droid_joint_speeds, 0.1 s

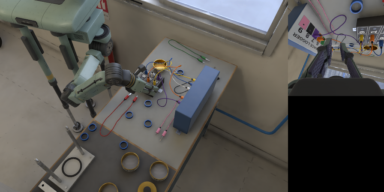R joints 93 84 -45 102 114 -97 138, 613 -259 1066, 51 42 -75, -79 56 -23, 21. Torso joints 590. Base. Camera 808 -895 1963, -20 54 -82, 95 31 -3

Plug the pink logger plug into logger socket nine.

[-0.16, 0.62, -0.49, -0.72, -0.02, -0.13, -0.66, 0.83, -0.003, 0.000, 0.000, 0.00]
